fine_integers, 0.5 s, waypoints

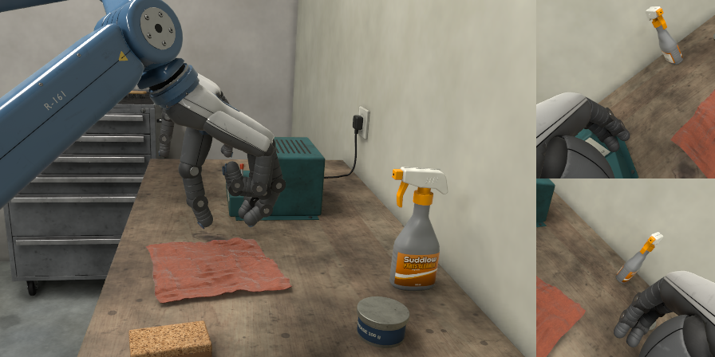R 728 -138 191, -1 2 -100, 93 36 0, 44, tips 21 34 176, 34 99 178, 9 99 178, -14 57 94, -30 55 85. L 641 240 191, 1 -2 -100, -100 -6 -1, 111, tips 22 0 179, 33 -135 179, 9 -129 178, -14 -57 94, -30 -56 84. Camera 762 -856 469, 3 95 -30, 100 -2 4
72795,-13801,19104,-17727,-25709,-109,4359,2069,3388,17635,3390,9867,17808,913,9886,17772,-1377,5743,9424,-2988,5522,8462,64137,24026,19135,22875,-21494,355,11079,2163,5,17912,3326,-13496,17852,889,-12911,17790,-1386,-5696,9362,-3002,-5556,8442

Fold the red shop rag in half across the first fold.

73097,-9134,17070,-17313,-25625,-460,4425,2086,3398,17639,3389,9896,17813,910,9903,17769,-1381,5746,9416,-2950,5525,8481,65078,19276,17088,23837,-19993,853,8251,2170,-1052,17646,3319,-11545,17759,885,-10780,17755,-1393,-5692,9363,-2965,-5562,8454
